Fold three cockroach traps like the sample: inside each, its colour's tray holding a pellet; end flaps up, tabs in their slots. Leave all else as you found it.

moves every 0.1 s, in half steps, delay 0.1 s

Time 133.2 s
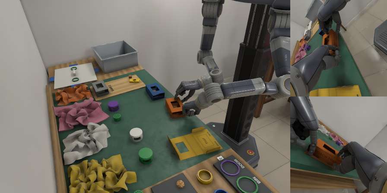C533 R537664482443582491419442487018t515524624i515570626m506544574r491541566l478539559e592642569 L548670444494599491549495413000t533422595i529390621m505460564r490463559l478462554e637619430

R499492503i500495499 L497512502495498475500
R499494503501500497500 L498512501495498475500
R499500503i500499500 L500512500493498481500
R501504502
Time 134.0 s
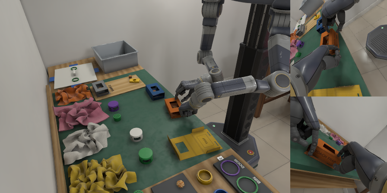C533 R538663482443582491419443487017t515524624i515568625m506544574r491541566l478539559e592642569 L547669444510599492549488413000t533422595i530390621m505460564r490463559l478462554e627614428

R498514501499500503500i500499500 Li498506502
Ri500497500
Ri500495499 Li498505502
Ri500494499
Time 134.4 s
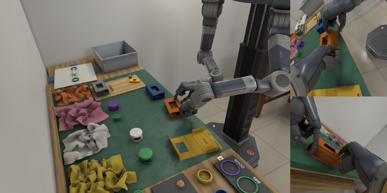C533 R537664482441580491421440488019t515524624i515573626m506544574r491541566l478539559e592642569 L547669444510599492549488413000t533422595i529391621m505460564r490463559l478462554e627614428

Ri501493499 Li498505502
R499502503501500497500i501492499 L505516501491502505500e514504496
R500496504501500495500i501491499 L508518502488504519500
R499492503501500495500 L511518503487504529500
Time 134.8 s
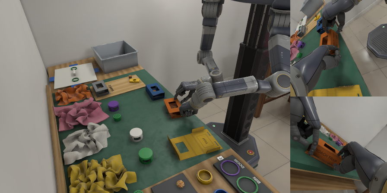C533 R537664482442581491420441487019t515524624i515572626m506544574r491541566l478539559e592642569 L547669444505600492548490413000t533422595i529390622m505460564r490463559l478462554e629614428

R499492503501500495500i501493499 L513518502484502532500
R498492501500500496500 L511516503478502534500i498506502
R498494501500500496500 L509514504474502531500
R498500501i500499500 L505512504478502522500
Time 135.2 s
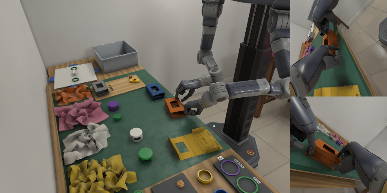C533 R538662482445583491418444487015t515524624i516565625m506544574r491541566l478539559e592642569 L549669444478596484549497413000t533422595i527389621m505460564r490463559l478462554e643622432

R499506503500500500500i500501500 L501514502i500507502
R501510502499500503500 Li501507502
R500510500500500504500i499502500 Li502507502
R498512501500500504500i499501500
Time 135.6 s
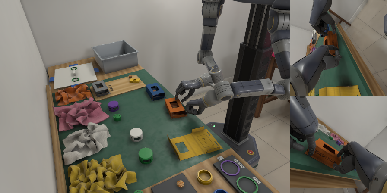C533 R538663482444582491419443487016t515524624i515567625m506544574r491541566l478539559e592642569 L549669445470593480548497412000t533422595i527390621m505460564r490463559l478462554e649625435

R499514503499500503500i499500500
R499512503499500503500i500499500 Li503507503
L500514500i503508503
hold
